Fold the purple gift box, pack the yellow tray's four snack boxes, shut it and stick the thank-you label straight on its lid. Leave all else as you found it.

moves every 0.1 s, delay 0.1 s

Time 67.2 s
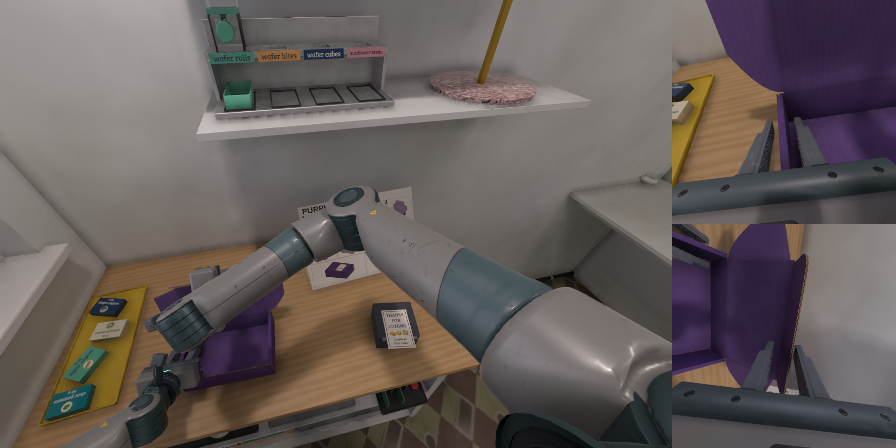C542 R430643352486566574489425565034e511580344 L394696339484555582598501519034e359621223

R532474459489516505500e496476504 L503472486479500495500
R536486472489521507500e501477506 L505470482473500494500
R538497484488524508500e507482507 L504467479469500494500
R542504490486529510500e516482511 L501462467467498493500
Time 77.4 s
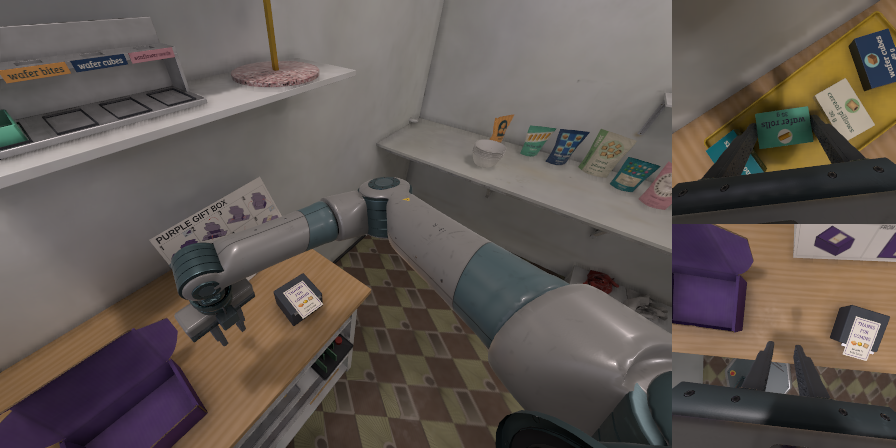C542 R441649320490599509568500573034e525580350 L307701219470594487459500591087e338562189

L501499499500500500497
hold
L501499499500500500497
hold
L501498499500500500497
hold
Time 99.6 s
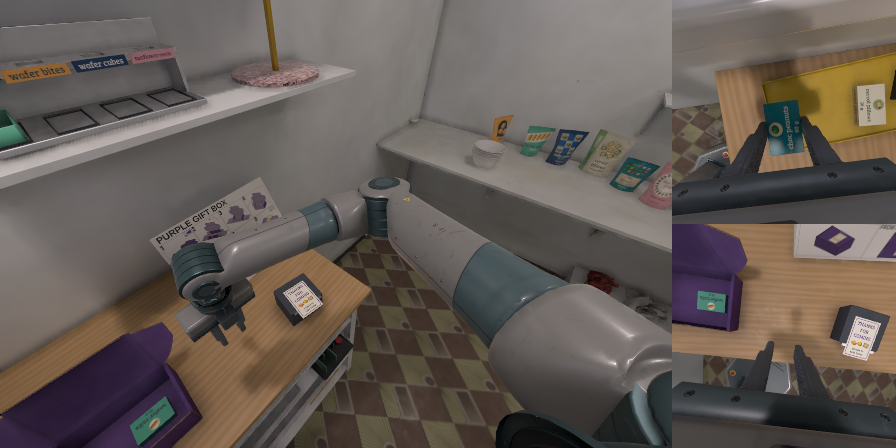C542 R441649321490599509568500573034e524580351 L332679216485598486431500573055e343546173

L526483544500546500500
L525488542500547500500
L526492540500547500500
L526496539500547500500
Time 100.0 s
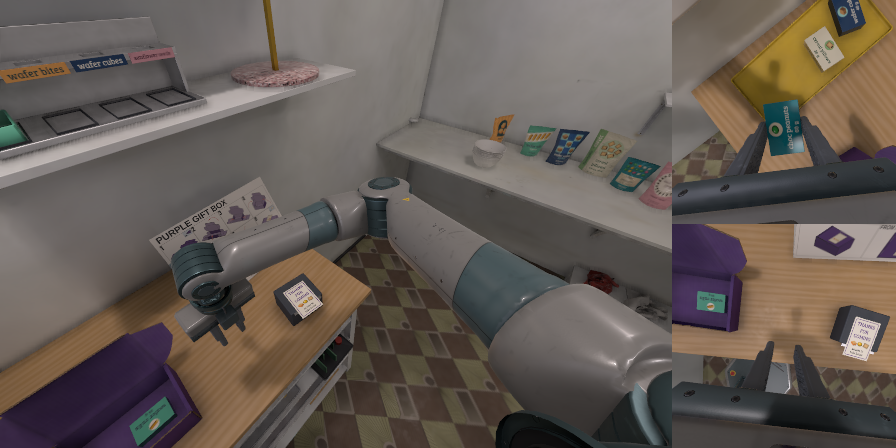C542 R441649320490599509568500573034e525580350 L340674231480598495478500598055e342548176

L526499539500547500500
L528501541500547500500
L532503546501546500500
L541504554501539500500
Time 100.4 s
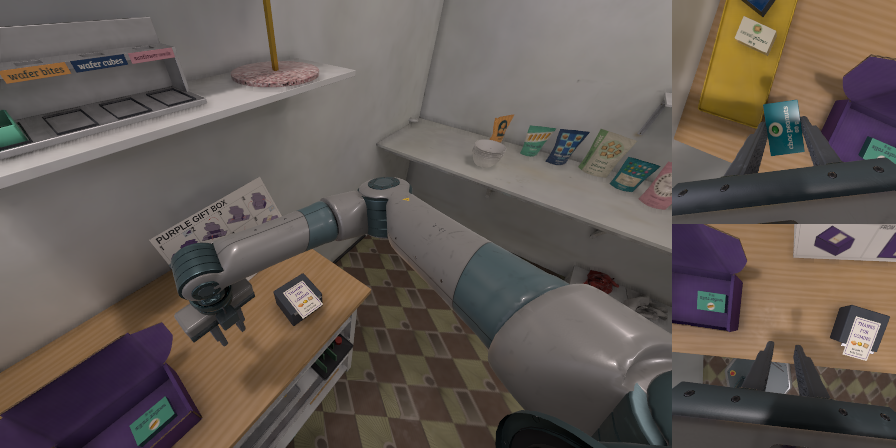C542 R441649321490599509568500573034e525580350 L349674245480598506533501595055e340552182

L549504562501531500500
L555507565500522500500
L553514563500515500500e493551566
L539532546500509500500e498547559
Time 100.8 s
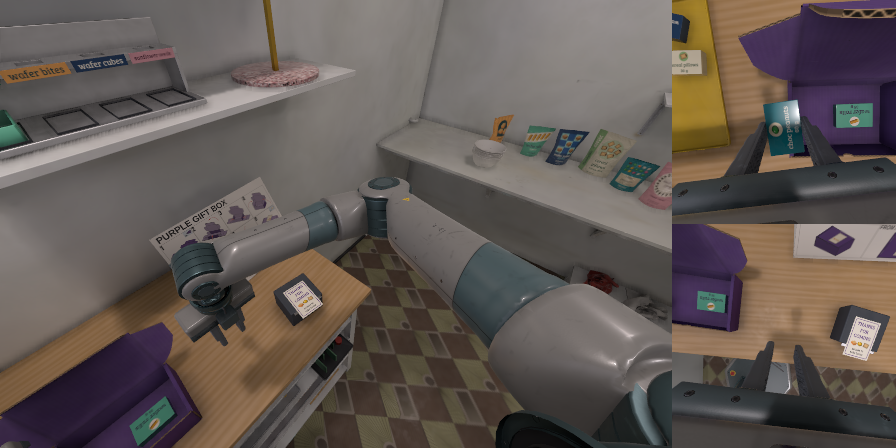C542 R441649321490599509568500573034e525580350 L365676265484598513564500577055e336567199

L520548526
L506555508
L500552499501501500500
L499538498
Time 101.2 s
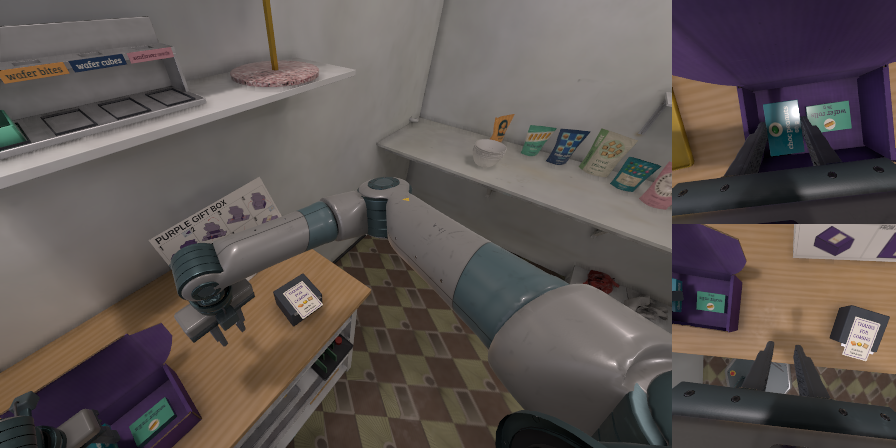C542 R441649320490599509568500573034e524580349 L372692274485598514568500573055e338580211

L500524498
L501512499
hold
hold
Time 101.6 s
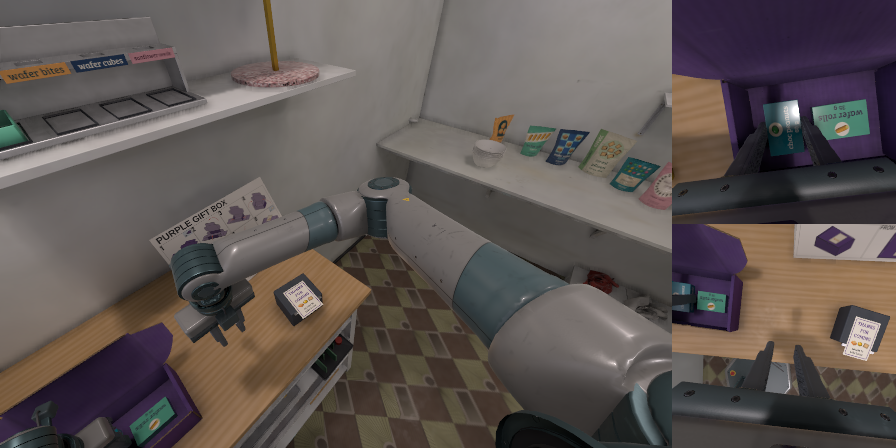C542 R441649320490599509568500573034e524580350 L371701274485598514568500573055e339583213

hold
L501499499500500500511
hold
L501497500
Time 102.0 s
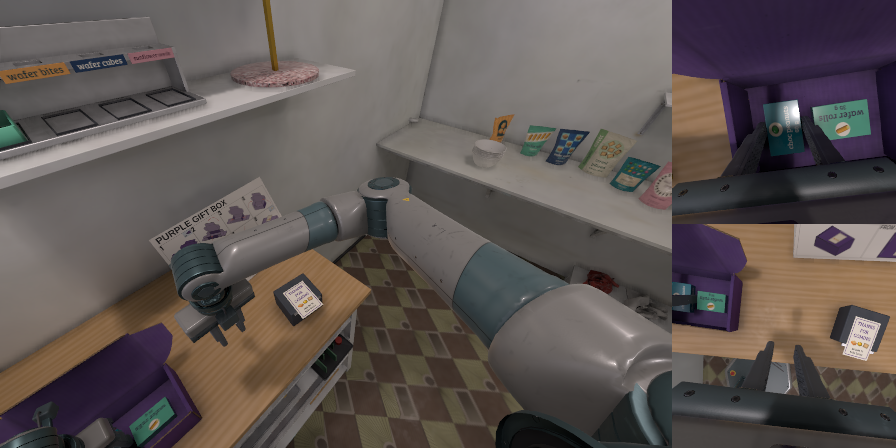C542 R441649320490599509568500573034e524580350 L371701274485598514568500573066e338583213

L503484501
L504468501
L502446497500499501500
L496433490500498501500
